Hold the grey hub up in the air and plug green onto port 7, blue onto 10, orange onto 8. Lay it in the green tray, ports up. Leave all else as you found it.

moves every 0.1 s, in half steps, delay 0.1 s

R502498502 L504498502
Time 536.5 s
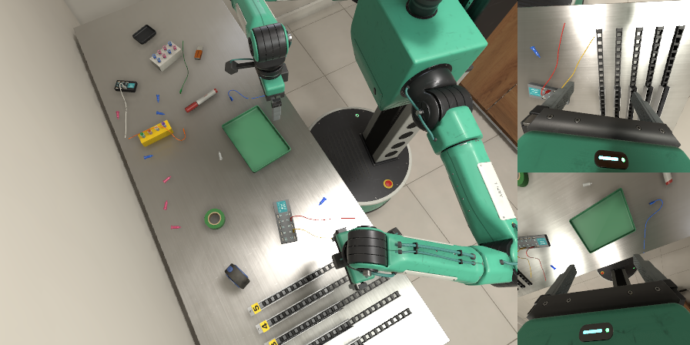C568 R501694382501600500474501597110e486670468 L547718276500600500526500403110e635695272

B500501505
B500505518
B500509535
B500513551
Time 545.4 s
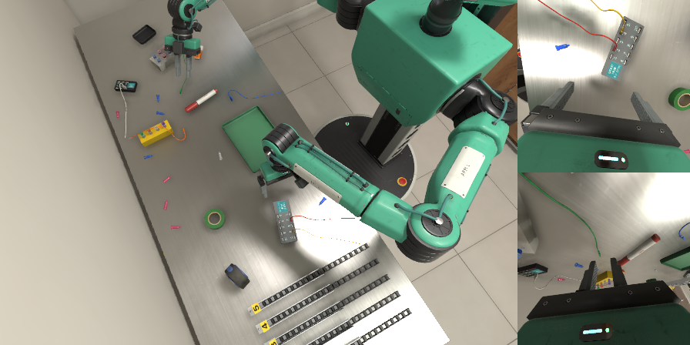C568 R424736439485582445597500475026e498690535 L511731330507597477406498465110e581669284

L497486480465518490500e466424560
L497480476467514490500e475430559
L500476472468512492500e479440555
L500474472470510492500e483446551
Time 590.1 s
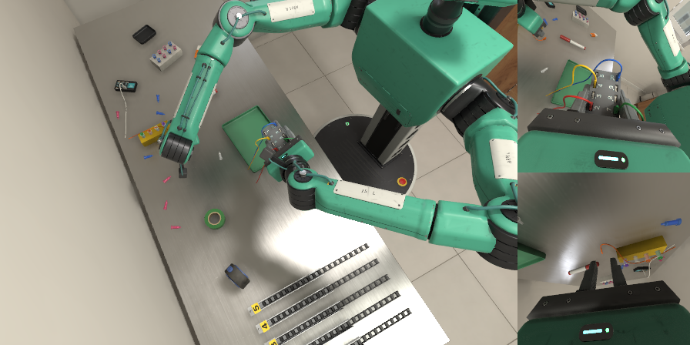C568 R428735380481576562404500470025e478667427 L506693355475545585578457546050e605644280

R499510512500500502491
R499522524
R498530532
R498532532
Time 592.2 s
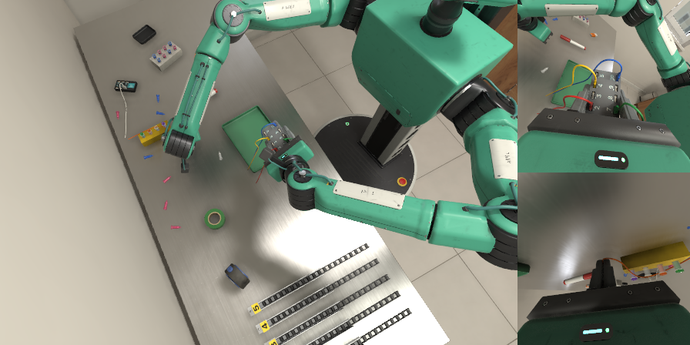C568 R426743388480576562404500470002e475671434 L505693355475545585578457546050e605644280

R470390492e515468479
R457388489e520474463
R449390487498500502500
R447392489490506503500
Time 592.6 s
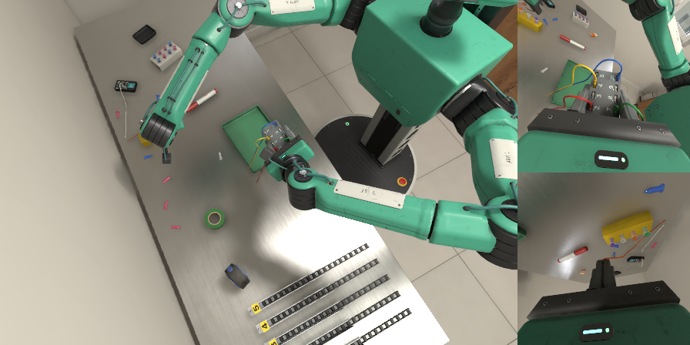C568 R416718386481577561404500471002e479662429 L506693355475545585578457546050e605644280

R450394491480510507500
R460392496463518510500
R476394501449520509500
R505398510446508501500e495438580
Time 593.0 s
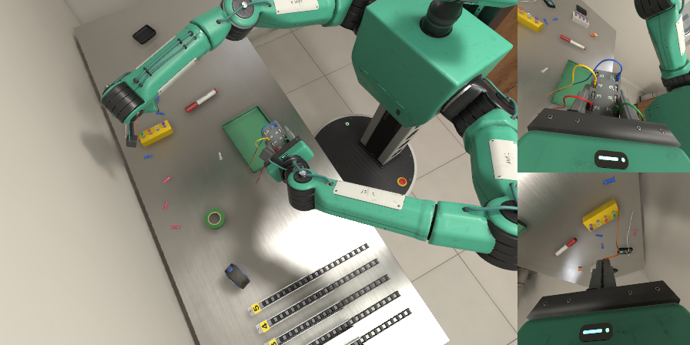C568 R408698384483587547402491482002e482658425 L505693354475545585578457546050e605644280

R541408516448490493500e489430624
R578422511449482487500e490448642
R602438500449480483500e492476634
R619456481451482477500e494498610
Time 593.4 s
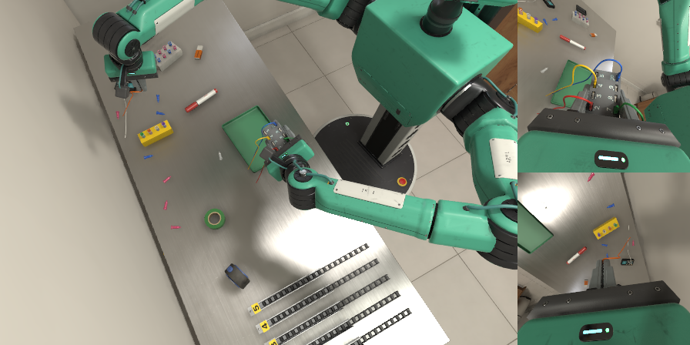C568 R418680386486599510403488480002e480645450 L506693355475545585578457546050e605644280

R624470467455484473500e491514580
R629476459458486470500e490522562
R631478459460488466500e491528552
R630478461464490462500e492528538
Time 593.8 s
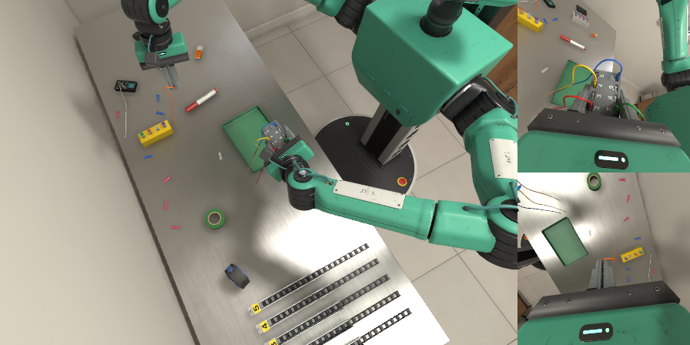C568 R443673379505597477404498472002e479645471 L505693355475545585578457546050e605644280

R630476463468492462500e491528525
R630476463474490462500e491526514
R630478461480488461500e492522502
R627488453486488459500e489522481
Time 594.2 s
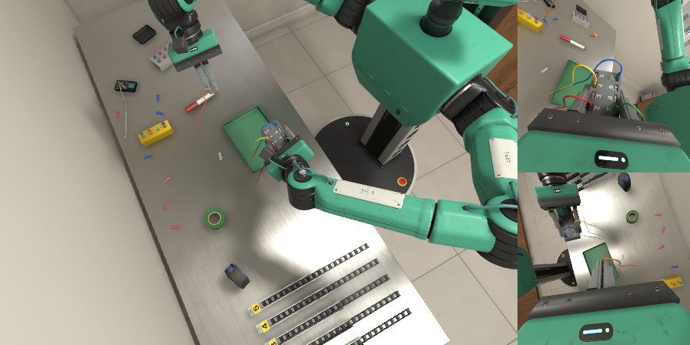C568 R470668371532585458408516464002e478650479 L505693355475545585578457546050e605644280

R621500445492488461500e486522461
R612518434498488464500e484524439
R596530427504488470500e482534423
R582544429503492480500e482544423
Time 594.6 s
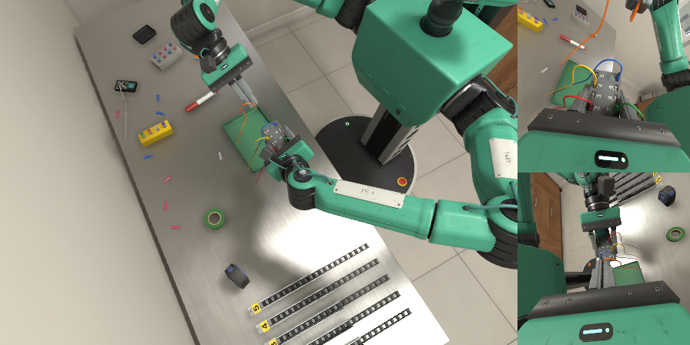C568 R493668359556572458418538456002e476654472 L505693355475545585578457546050e605644280

R572550438
R552548467
R537544492
R518528503
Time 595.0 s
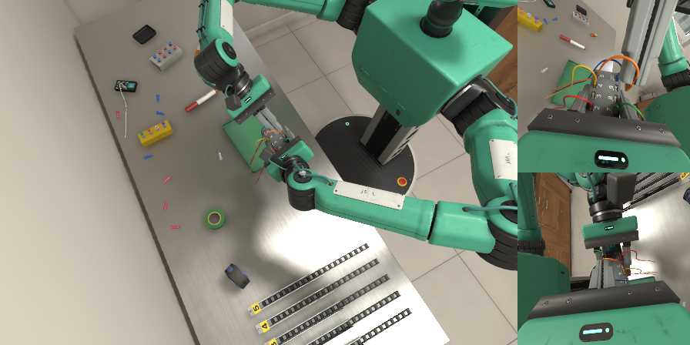C568 R506679348561569460422543455002e473661461 L506693355475545585578457546050e605644280

hold
R502502500
R502500500
hold
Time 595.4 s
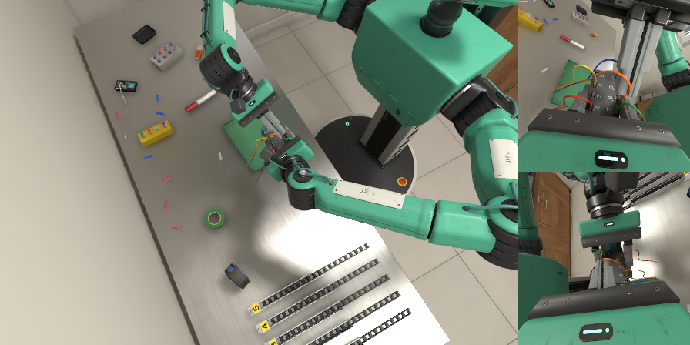C568 R508681348561569460422543455002e473662461 L505693355475545585578457546050e605644280

hold
hold
hold
hold
